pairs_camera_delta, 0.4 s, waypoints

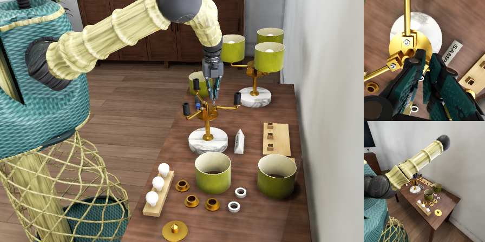R 133 -117 1443, 6 85 52, 100 -9 2, 9. Base. Camera 937, -7 -84 -53

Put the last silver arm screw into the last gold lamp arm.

position x=+0 y=+4 z=+2 grip=-9 | base forward=+0 left=+0 turn_left=+0.0
